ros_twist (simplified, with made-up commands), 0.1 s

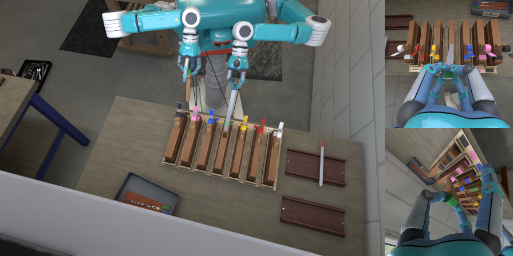R 419 -175 292, 53 -15 -83, 27 96 0, 9, tips 0 -10 121, 76 0 122, 0 12 121, -75 0 122. L 492 4 264, 65 -18 -74, 27 -85 44, 1, tips 0 7 121, 7 0 121, 0 -7 121, -7 0 121. Base. Camera 1066 -158 1126, -43 -2 -90, 8 99 -7

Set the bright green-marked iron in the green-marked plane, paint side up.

right_twist: {linear: {x: 0.000, y: 0.000, z: 0.000}, angular: {x: 0.00, y: 0.00, z: 0.00}}
right_gripper: {position: 0.000}
right_thumb: {thumb_x: 0.000, thumb_y: 0.000, thumb_z: 0.000}
right_index: {index_x: 0.000, index_y: 0.000, index_z: 0.000}
right_middle: {middle_x: 0.000, middle_y: 0.000, middle_z: 0.000}
right_ring: {ring_x: 0.000, ring_y: 0.000, ring_z: 0.000}
left_twist: {linear: {x: -0.015, y: 0.010, z: -0.039}, angular: {x: 0.00, y: 0.05, z: 0.01}}
left_gripper: {position: 0.000}
left_thumb: {thumb_x: 0.000, thumb_y: 0.000, thumb_z: 0.000}
left_index: {index_x: 0.000, index_y: 0.000, index_z: -0.011}
left_middle: {middle_x: 0.000, middle_y: 0.000, middle_z: -0.010}
left_ring: {ring_x: 0.000, ring_y: 0.000, ring_z: -0.010}
cmd_vel: {linear: {x: 0.000, y: 0.000}, angular: {z: 0.00}}
